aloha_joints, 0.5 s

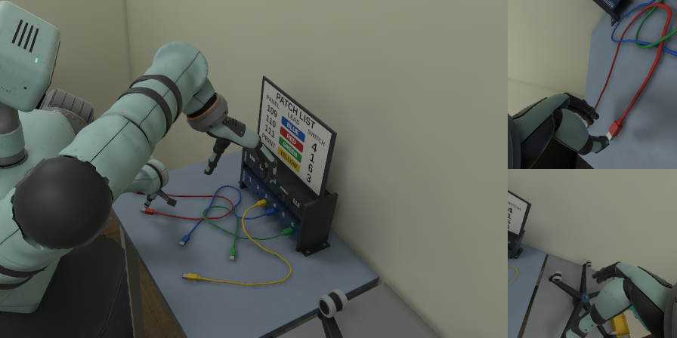R joints 138 48 -88 103 -109 98 -126, 405 -1 1309, 0 0 -100, 100 0 0, 81, tips 13 -10 103, 18 89 104, 3 90 105. L joints -28 16 8 133 33 -141 117, 141 441 835, -33 4 -94, -14 -99 0, 30, tips 13 -18 104, 20 -60 105, 5 -61 105. Torso joints 306. Base. Camera 420 -664 1824, 1 80 -61, 100 4 8
[-0.483, 0.282, 0.132, 2.327, 0.578, -2.462, 2.035, 0.37, 0.013, -0.018, 0.104, 0.020, -0.060, 0.105, 0.005, -0.061, 0.105, 2.416, 0.841, -1.531, 1.803, -1.906, 1.713, -2.200, 1.00, 0.013, -0.010, 0.103, 0.018, 0.089, 0.104, 0.003, 0.090, 0.105, 0.306, 0.000, 0.000, 0.000]

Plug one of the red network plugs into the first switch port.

[-0.489, 0.341, 0.061, 2.215, 0.528, -2.338, 2.084, 0.37, 0.014, -0.018, 0.104, 0.019, -0.061, 0.105, 0.005, -0.061, 0.105, 2.416, 0.841, -1.531, 1.803, -1.906, 1.713, -2.200, 1.00, 0.013, -0.010, 0.103, 0.018, 0.089, 0.104, 0.003, 0.090, 0.105, 0.306, 0.000, 0.000, 0.000]
